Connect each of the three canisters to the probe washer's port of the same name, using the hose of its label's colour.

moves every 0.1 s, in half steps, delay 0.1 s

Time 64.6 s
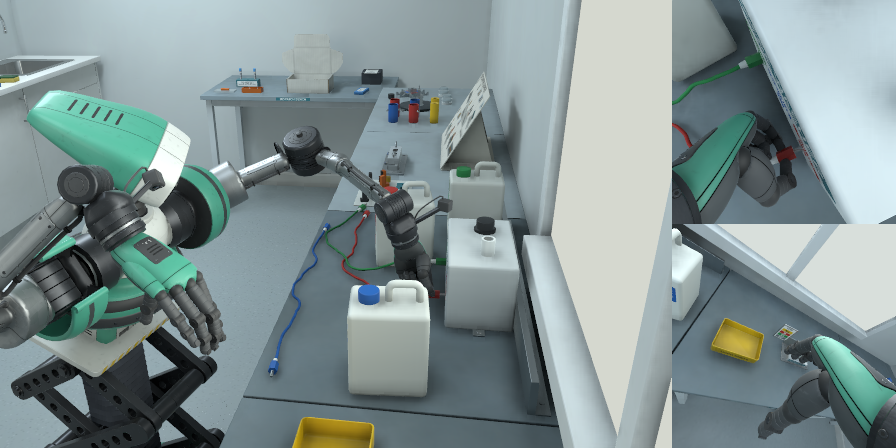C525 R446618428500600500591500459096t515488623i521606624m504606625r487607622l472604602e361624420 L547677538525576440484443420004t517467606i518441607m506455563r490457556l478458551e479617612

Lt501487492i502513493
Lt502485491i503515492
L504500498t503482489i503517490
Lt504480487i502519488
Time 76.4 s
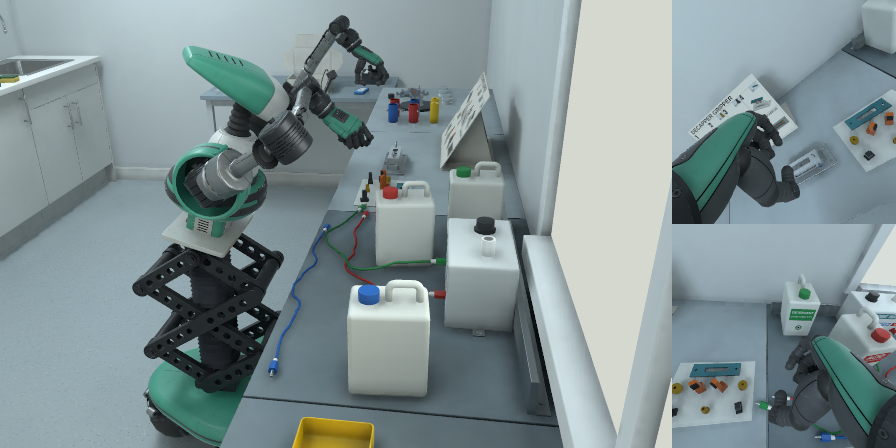C525 R511636684520589541585505447018t517524606i517570608m506543575r490540566l479539559e470602592 L525613772500600500401500517018t517476606i517430608m506456574r490460566l479461559e453629803

B499509502
hold
hold
hold
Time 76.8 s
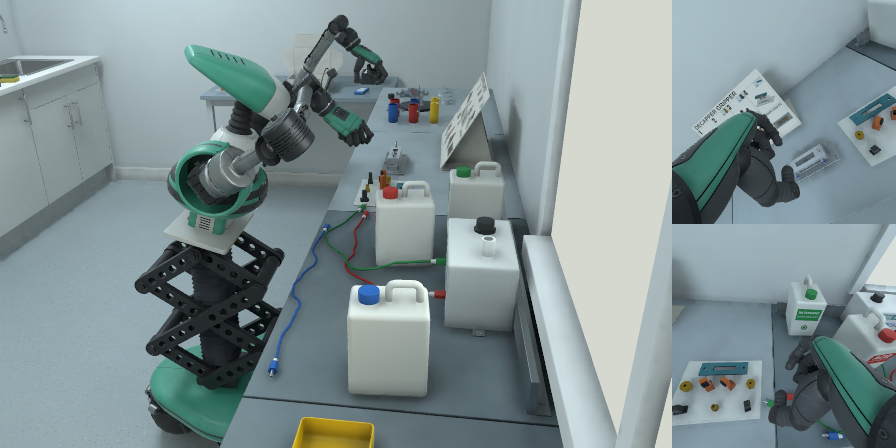C525 R511636686520589541585505448018t517524606i517570608m506543575r490540566l479539559e471602595 L525613775500600500401500517018t517476606i517430608m506456574r490460566l479461559e453629805

hold
hold
hold
hold
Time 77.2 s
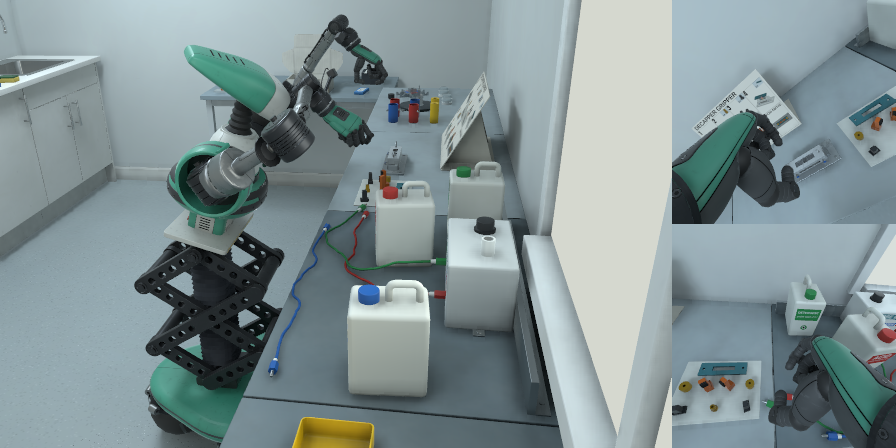C525 R511636686520589541585505448018t517524606i517570608m506543575r490540566l479539559e471602595 L525613775500600500401500517018t517476606i517430608m506456574r490460566l479461559e453629805

hold
R496520499
R494544501
R492568501500498500500
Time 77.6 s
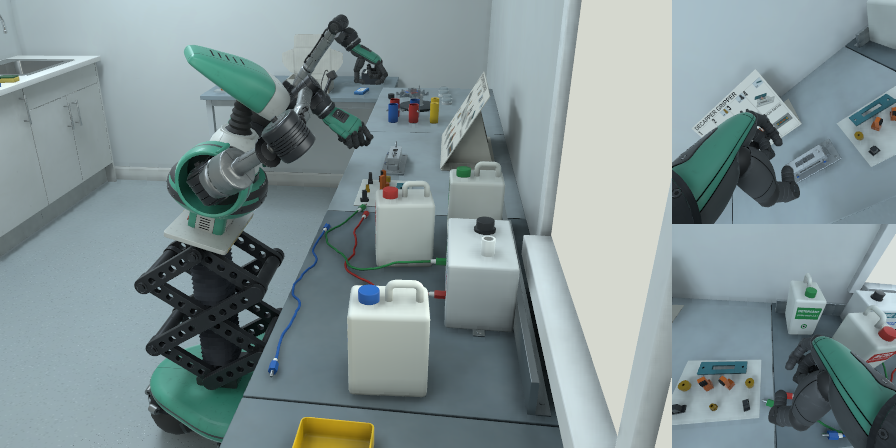C525 R510640686520589541585505447018t517524606i517570608m506543575r490540566l479539559e471603594 L525613775500600500401500517018t517476606i517430608m506456574r490460566l479461559e453629805

R489582501
R487594500500498500500
R486600501500498500500
R490604502
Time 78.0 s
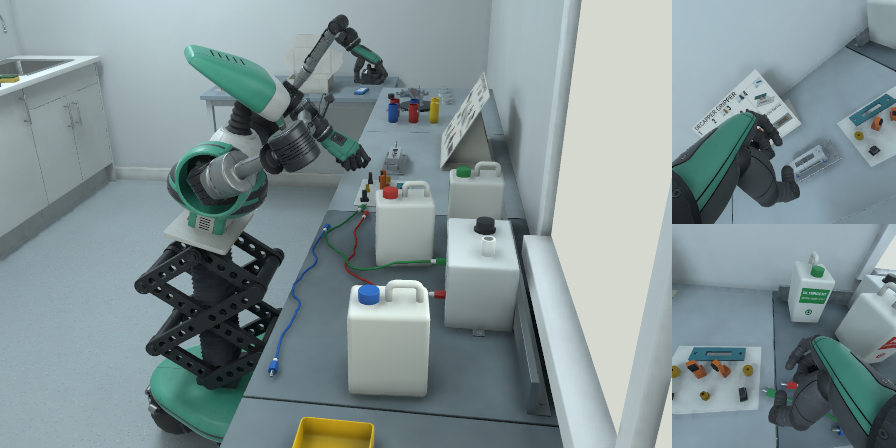C525 R508659686520589541586505449018t517524606i517570608m506543575r490540566l479539559e475610594 L525613774500600500401500517018t517476606i517430608m506457574r490460566l479461559e453629805

R496604502500498500500e522536508
R506592502e519530508
R514576501500498500500
R517556501
